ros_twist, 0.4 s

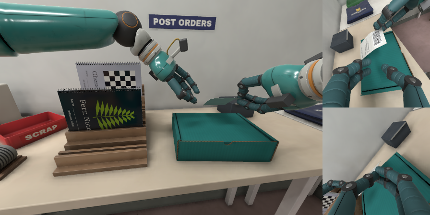R 529 -201 960, 90 11 -42, -22 -71 -66, 0, tips 0 -2 144, 12 6 146, -12 5 146. L 554 -71 958, 9 -72 -69, -95 15 -28, 21, tips 0 20 146, 12 -19 146, -12 -18 146. Base. Camera 200 4 1053, 93 4 -36, 4 -100 0

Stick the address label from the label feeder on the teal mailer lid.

right_twist: {linear: {x: -0.023, y: 0.040, z: -0.081}, angular: {x: 0.02, y: 0.00, z: -0.02}}
right_gripper: {position: 0.000}
right_thumb: {thumb_x: 0.000, thumb_y: 0.000, thumb_z: 0.000}
right_index: {index_x: 0.000, index_y: 0.000, index_z: 0.000}
right_middle: {middle_x: 0.000, middle_y: 0.000, middle_z: 0.000}
left_twist: {linear: {x: 0.000, y: 0.000, z: 0.000}, angular: {x: 0.00, y: 0.00, z: 0.00}}
left_gripper: {position: 0.021}
left_thumb: {thumb_x: 0.000, thumb_y: 0.000, thumb_z: 0.000}
left_index: {index_x: 0.000, index_y: 0.000, index_z: 0.000}
left_middle: {middle_x: 0.000, middle_y: 0.000, middle_z: 0.000}
cmd_vel: {linear: {x: 0.000, y: 0.000}, angular: {z: 0.000}}
